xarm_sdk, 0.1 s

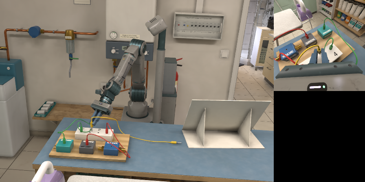R 273 553 974, 39 66 -65, 86 -51 0, 12. Base. Camera -18 1931 1705, 4 -93 -36, -100 -6 4
arm.set_servo_cartesian([272.8, 553.2, 973.6, -180.0, -49.8, 59.2])
arm.set_gripper_position(94)
base.move(0.0, 0.0, 0.0)

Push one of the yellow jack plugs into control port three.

arm.set_servo_cartesian([282.7, 550.7, 969.3, -180.0, -49.8, 59.1])
arm.set_gripper_position(0)
